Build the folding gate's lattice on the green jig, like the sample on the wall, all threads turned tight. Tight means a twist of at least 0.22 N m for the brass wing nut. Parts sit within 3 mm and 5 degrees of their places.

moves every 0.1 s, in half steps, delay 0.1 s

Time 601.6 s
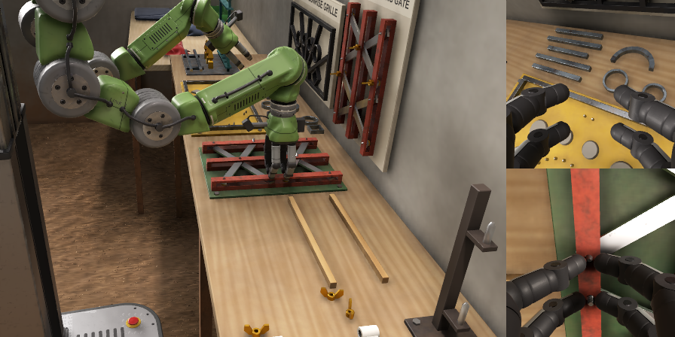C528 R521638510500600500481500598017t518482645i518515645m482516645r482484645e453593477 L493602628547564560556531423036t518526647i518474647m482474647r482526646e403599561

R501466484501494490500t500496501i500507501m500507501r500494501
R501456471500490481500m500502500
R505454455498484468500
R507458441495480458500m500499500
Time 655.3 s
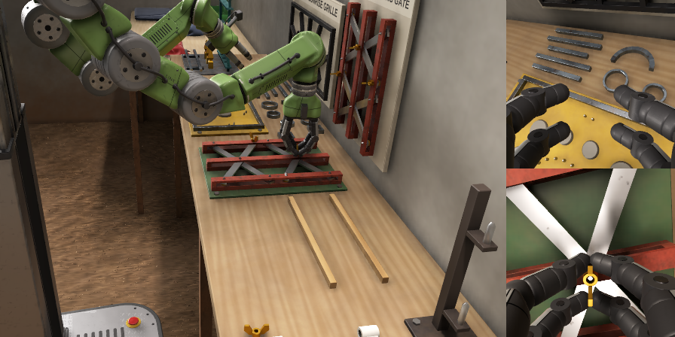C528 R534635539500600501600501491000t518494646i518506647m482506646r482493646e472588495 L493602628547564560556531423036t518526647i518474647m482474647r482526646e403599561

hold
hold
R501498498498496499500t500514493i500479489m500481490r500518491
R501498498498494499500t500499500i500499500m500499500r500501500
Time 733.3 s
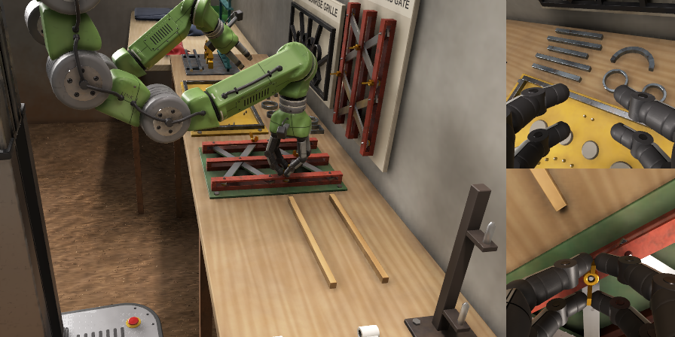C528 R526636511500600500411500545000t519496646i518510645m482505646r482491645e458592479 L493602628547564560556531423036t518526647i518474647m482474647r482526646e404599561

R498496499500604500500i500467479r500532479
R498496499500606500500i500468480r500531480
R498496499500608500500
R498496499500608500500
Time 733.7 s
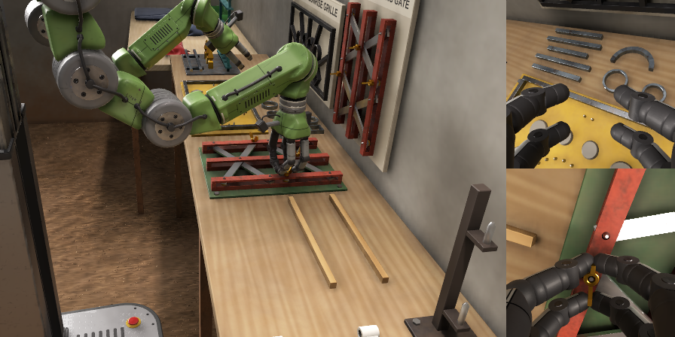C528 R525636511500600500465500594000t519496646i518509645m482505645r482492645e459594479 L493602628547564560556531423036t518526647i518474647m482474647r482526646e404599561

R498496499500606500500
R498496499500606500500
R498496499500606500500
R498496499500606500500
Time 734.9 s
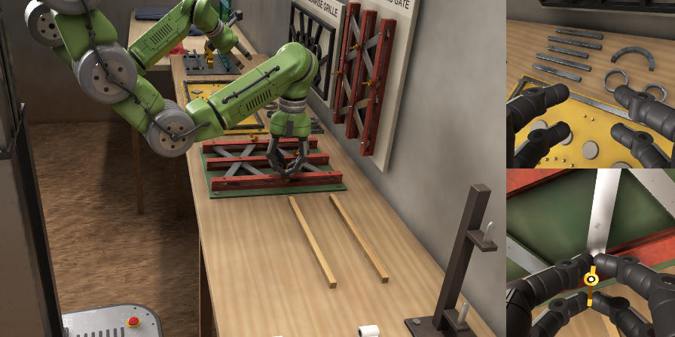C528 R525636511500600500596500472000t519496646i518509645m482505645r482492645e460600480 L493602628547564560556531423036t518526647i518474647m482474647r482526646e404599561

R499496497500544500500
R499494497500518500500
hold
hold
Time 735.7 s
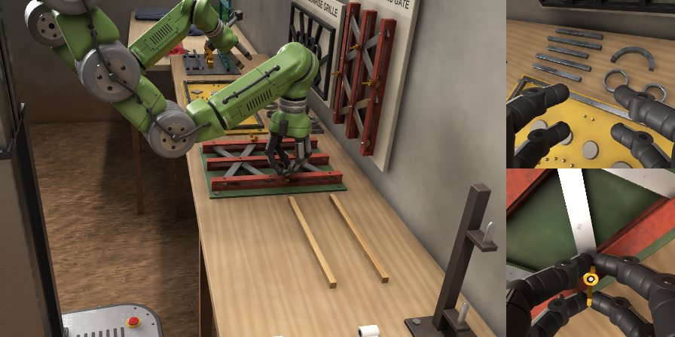C528 R526636511500600500590500456000t519495646i518511645m482506646r482490646e460600480 L493602628547564560556531423036t518526647i518474647m482474647r482526646e404599561

R499498497500488500500t500499500i500501500m500502500r500499500
R497498497500482500500t500498499i500501499m500502499r500499499
R497498497500462500500t500493500i500505500m500507500r500496499
R498500499500440500500t500486501i500513501m500513501r500489500
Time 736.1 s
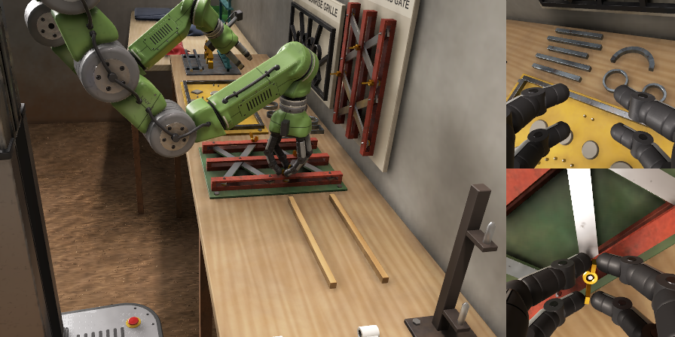C528 R525635511500600500595500469007t519491646i518514645m482509645r482486646e460600480 L493602628547564560556531423036t518526647i518474647m482474647r482526646e404599561

R498500499500416500500t500485500i500518500m500514501r500484500
R498498499500400500500t500490500i500512500m500511501
R496498499500390500500i500503500r500496500
R498498499501388498500i500497501r500503501
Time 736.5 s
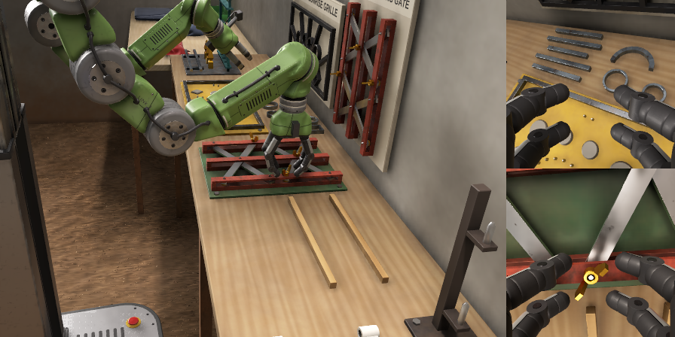C528 R525635511500600500594500534036t519477646i518529646m482523646r482472646e460598480 L493602628547564560556531423036t518526647i518474647m482474647r482526646e404599561

R499500497500388500500i500495500
R499498497500388500500i500497500
R498498499500388500500i500498500
R498498499500388500500
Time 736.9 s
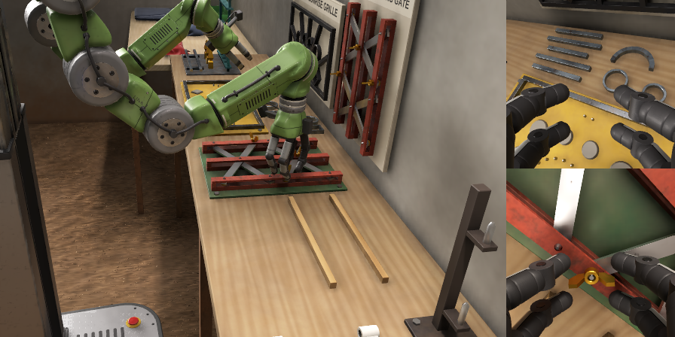C528 R525635511500600500550500586032t519476646i518525646m482524647r482476647e459597479 L493602628547564560556531423036t518526647i518474647m482474647r482526646e404599561

R498500499500388500500
R498500499500388500500
R499498497500388500500
R498498499500388500500
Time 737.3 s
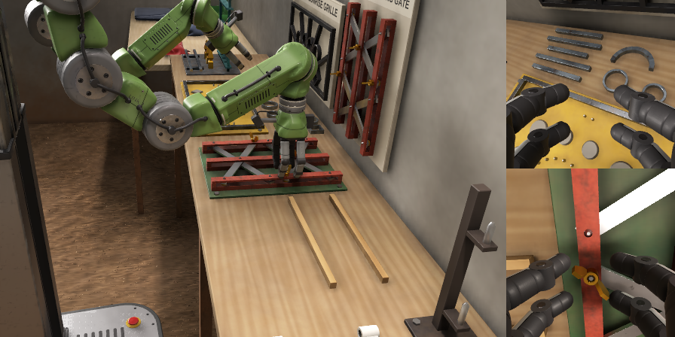C528 R525636511500600500464500593032t519476646i518524646m482524647r482476647e459595479 L493602628547564560556531423036t518526647i518474647m482474647r482526646e404599561

R499498497500388500500
R498498499500388500500
R498498499500388500500
R498500499500388500500
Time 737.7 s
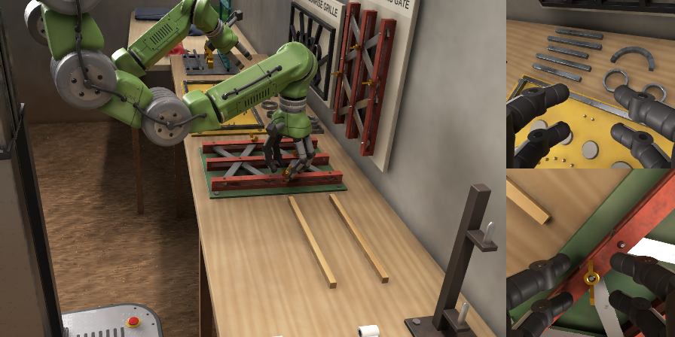C528 R526636511500600500409500540032t519476646i518524646m482524647r482476647e458592479 L493602628547564560556531423036t518526647i518474647m482474647r482526646e404599561

R498498499500388500500
R499498497500388500500
R496498499500388500500
R498498499500388500500
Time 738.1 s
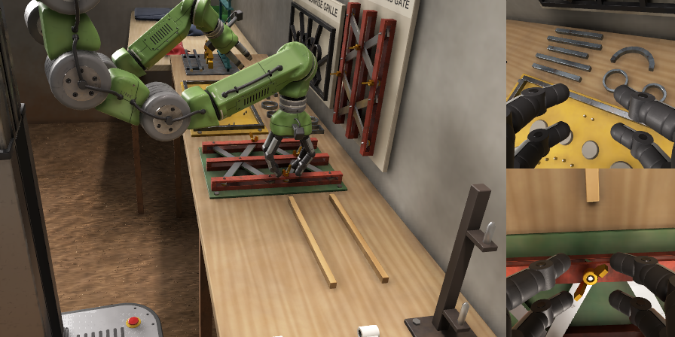C528 R526636511500600500404500473032t519476646i518524646m482524647r482476647e458590479 L493602628547564560556531423036t518526647i518474647m482474647r482526646e404599561

R498498499502388501500
R499498497502388501500
R499500497500388500500
R498500499501392498500
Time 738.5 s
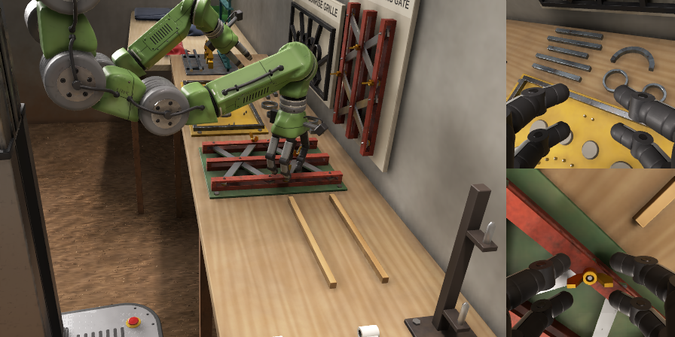C528 R525636511499600500452500412032t519476646i518524646m482524647r482476647e457587478 L493602628547564560556531423036t518526647i518474647m482474647r482526646e404599561

R498498499501406498500
R496498499500426500500
R498498499500456500500
hold
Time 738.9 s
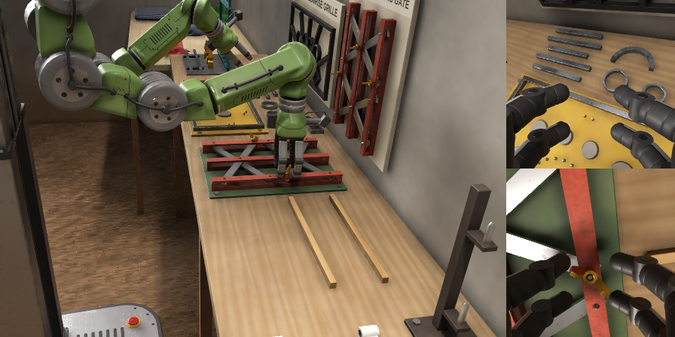C528 R525635511500600500513500401032t519476646i518524646m482524647r482476647e457585478 L493602628547564560556531423036t518526647i518474647m482474647r482526646e404599561

hold
hold
R499498497500458500500t500504500i500495500m500495500r500505500
R499498497500418500500
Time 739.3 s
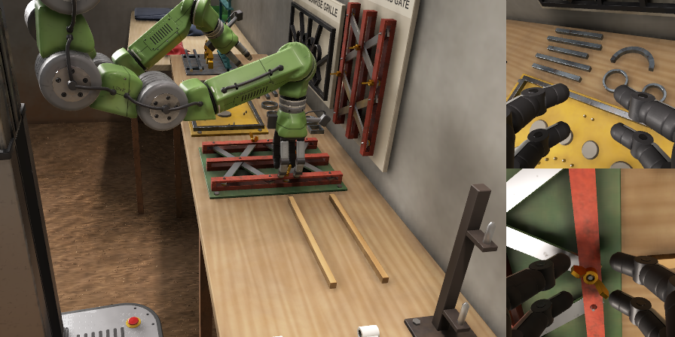C528 R525636511500600500524500403030t519477646i518523646m482523647r482477647e457584478 L493602628547564560556531423036t518526647i518474647m482474647r482526646e404599561

R498498499500402500500t500504500m500495500r500506500
R498500499500408500500t500504500i500495500m500495500r500506500
R498498499500428500500t500504500i500495500m500495500r500506500
R498498499500452500500t500504500m500495500r500506500
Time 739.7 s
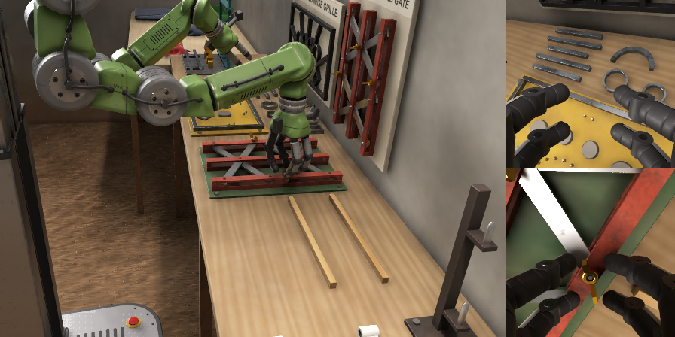C528 R525636511500600500576500435018t519483646i518517646m482516647r482484647e456582478 L493602628547564560556531423036t518526647i518474647m482474647r482526646e404599561

R498498499500476500500t500504500i500495500m500495500r500506500
Rt500504500i500495500m500495500r500506500
Rt500504500i500495500m500495500r500506500
Rt500504500i500495500m500495500r500506499
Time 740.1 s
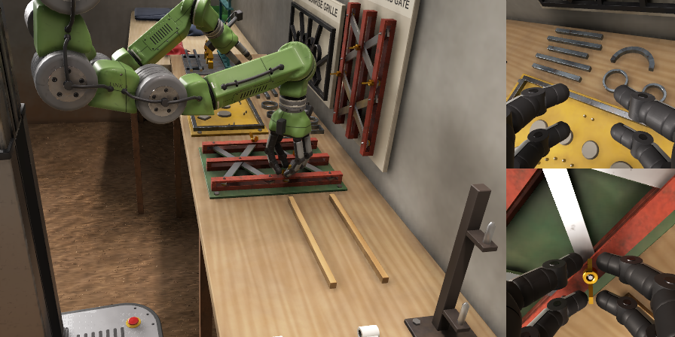C528 R525635511500600500583500444007t519488646i518511647m482511647r482491647e456581478 L493602628547564560556531423036t518526647i518474647m482474647r482526646e404599561

Rt500504500i500495500m500495500r500502499
R499500497500502500500t500504500i500495500m500497500
R499500497502516501500t500504501i500499500m500500499
R498500499502532501500t500504498i500493496m500491496r500509496
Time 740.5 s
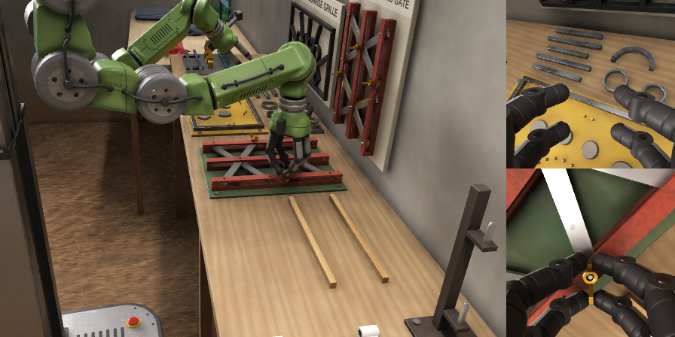C528 R526635511500600500582500443001t519491647i518508647m482509647r482491647e456581478 L493602628547564560556531423036t518526647i518474647m482474647r482526646e404599561

R498500499500554500500t500514492i500479488m500477488r500523488
R498500499498572499500t500523486i500467479m500465478r500533479
R498498499500590500500t500525485i500465477m500463475r500535476
R498498499500600500500i500466477
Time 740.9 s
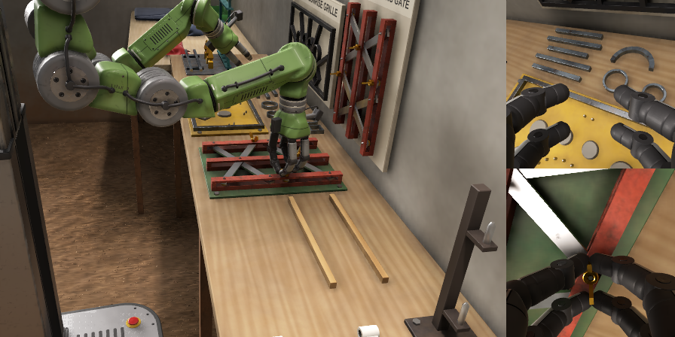C528 R525636511500600500544500410000t519493646i518506645m482507646r482494646e457583478 L493602628547564560556531423036t518526647i518474647m482474647r482526646e404599561

R499498497500606500500
R499498497498608499500
R499498497498610499500
R498498499501610498500
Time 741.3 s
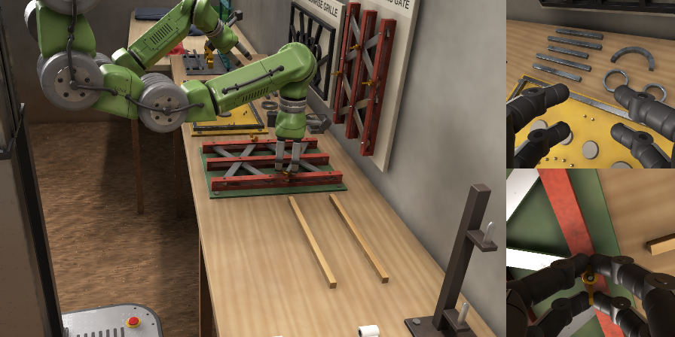C528 R525636511499600500470500404000t519493646i518506645m482507646r482494646e457586478 L493602628547564560556531423036t518526647i518474647m482474647r482526646e404599561

R499498497501610498500
R499496497500610500500
R499496497500610500500
R499498497500608500500
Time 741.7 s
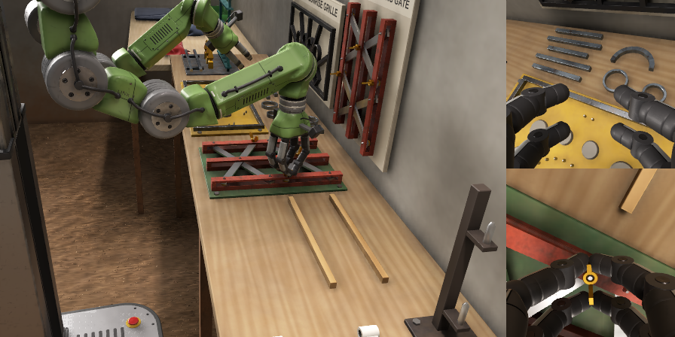C528 R525636511500600500412500453000t519493646i518506645m482507646r482494646e457590478 L493602628547564560556531423036t518526647i518474647m482474647r482526646e404599561

R499496497500608500500
R499496497498610499500
R499496497498610499500
R499496497500610500500
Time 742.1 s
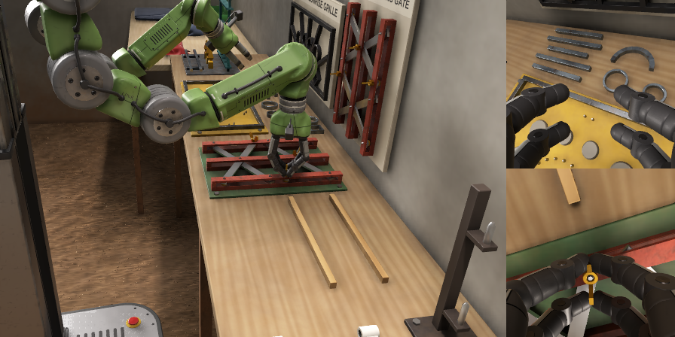C528 R525636511500600500402500518000t519493646i518506645m482507646r482494646e458592479 L493602628547564560556531423036t518526647i518474647m482474647r482526646e404599561

R497496497500608500500
R497496497500608500500
R497496497500610500500
R497496497500610500500
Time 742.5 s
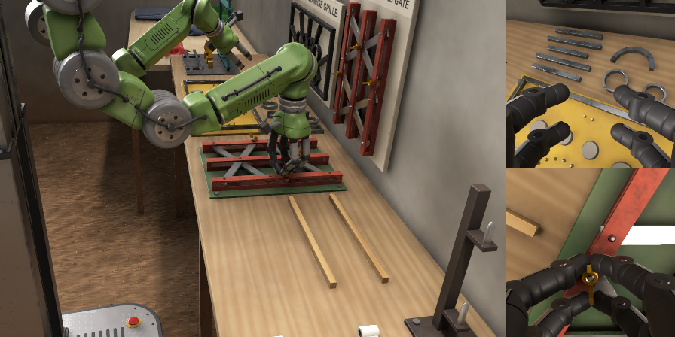C528 R526636511500600500450500587000t519493646i518506645m482507646r482494646e458595479 L494602628547564560556531423036t518526647i518474647m482474647r482526646e404599561

R497496497500610500500
R497496497500608500500t500525484i500467478
R497496497500602500500
R497496497500592500500
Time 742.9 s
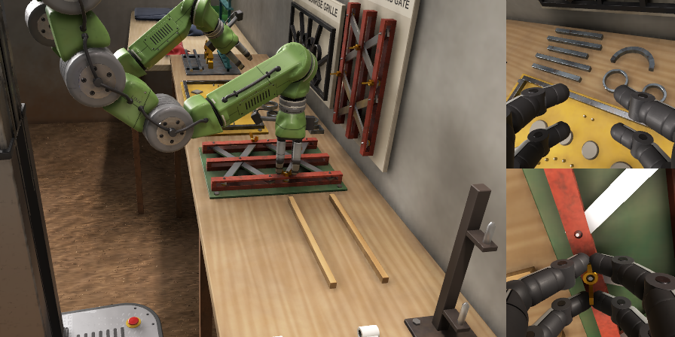C528 R526636511500600500515500599000t519493646i518506646m482507646r482494646e459597479 L493602628547564560556531423036t518526647i518474647m482474647r482526646e404599561

R496496499500582500500
R496496499500570500500
R496496499502558501500
R496496499502544501500
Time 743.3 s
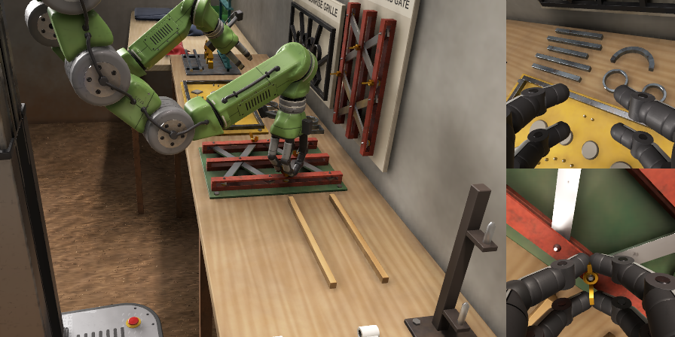C528 R526636511500600500567500574000t519493646i518506646m482507646r482494646e459598479 L494602628547564560556531423036t518526647i518474647m482474647r482526646e404599561

R496496499500526500500
Re503488503
hold
hold
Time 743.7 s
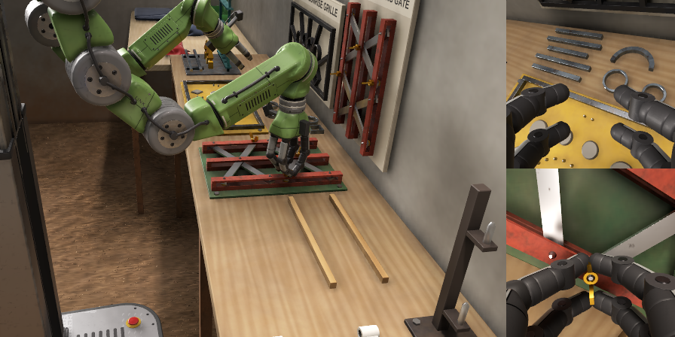C528 R526636511500600500575500566000t519493646i518506646m482507646r482494646e459598479 L493602628547564560556531423036t518526647i518474647m482474647r482526646e404599561

hold
R496496499502524501500
R496496499502546501500
R498496499500558500500
